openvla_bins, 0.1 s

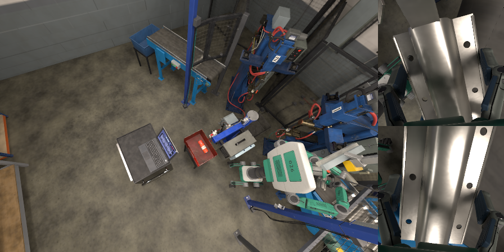R 1649 688 1709, 6 17 98, 85 50 -14, 97. L 1712 585 1760, 5 17 98, 85 51 -13, 97. Base. Camera 2653, 7 -38 -92

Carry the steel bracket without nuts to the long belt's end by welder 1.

128 128 128 128 128 128 192 128 128 128 128 128 128 192 132 128 126
